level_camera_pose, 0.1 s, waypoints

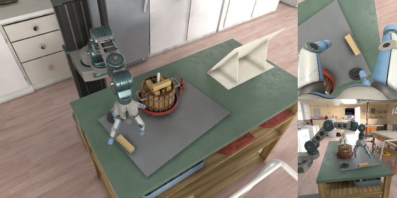R -103 839 659, 2 100 -3, -83 3 55, 124, tips 0 -73 158, 122 0 140, 0 71 158, -122 0 139. Base. Camera 1832, -1 71 70, 100 1 0
R474710415502600497417503555124t500500500i500500500m500500500r500500500 B500500500

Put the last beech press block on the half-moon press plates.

R471717410501600498425502567125t500499500i499500500 B500500499
